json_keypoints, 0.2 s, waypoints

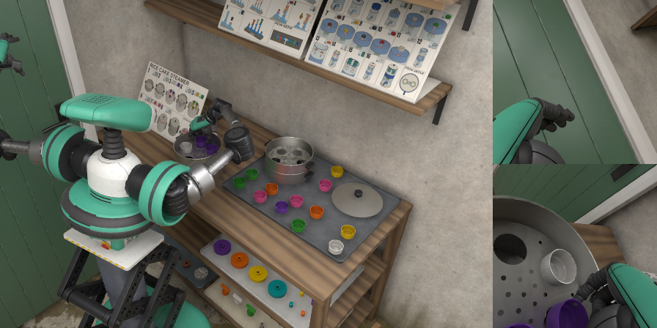R 566 44 924, 20 7 -98, -38 93 -1, 28, tips 15 17 124, 15 74 125, 6 45 63, -10 43 56, -22 42 51. L 149 472 1383, 72 30 -62, -44 -49 -75, 96, tips 15 12 123, 21 -106 124, 4 -106 125, -13 -107 122, -28 -104 102. Base. Camera -699 -896 2052, 68 38 -63, 49 -87 0
{"right": {"points": [542.7, 35.4, 1040.8, 575.4, 22.1, 923.7, 557.4, 66.5, 923.4], "thumb": [15.3, 16.7, 124.2], "index": [14.9, 74.1, 125.1], "middle": [6.3, 45.1, 62.5], "ring": [-9.9, 42.9, 55.9], "little": [-21.8, 41.6, 51.1]}, "left": {"points": [62.7, 435.0, 1457.2, 123.5, 443.4, 1338.9, 175.1, 499.7, 1426.2], "thumb": [15.1, 12.0, 123.1], "index": [21.1, -105.7, 124.2], "middle": [4.0, -106.2, 125.3], "ring": [-12.5, -106.9, 121.5], "little": [-28.1, -104.4, 102.2]}, "base": [0.0, 0.0, 0.000]}

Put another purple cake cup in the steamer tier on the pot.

{"right": {"points": [541.8, 35.0, 1032.4, 571.9, 28.7, 915.3, 559.6, 59.2, 915.1], "thumb": [14.3, 30.7, 122.1], "index": [16.6, 59.1, 122.2], "middle": [6.3, 45.1, 62.4], "ring": [-10.0, 43.1, 55.7], "little": [-21.1, 40.7, 51.7]}, "left": {"points": [62.4, 434.8, 1457.1, 123.3, 443.1, 1338.9, 174.8, 499.4, 1426.2]}, "base": [0.0, 0.1, 0.000]}
